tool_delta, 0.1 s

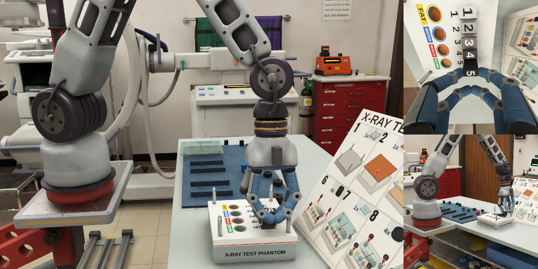R 124 309 557, 1 99 -15, 100 0 3, 23, tips 18 -19 147, 18 20 147, -18 6 143, -18 -5 143. Base. Camera 405, -1 26 97, 100 3 0

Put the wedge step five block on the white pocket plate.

R502500500500502499485t500512496i500481493m500493497r500508497 B500500500
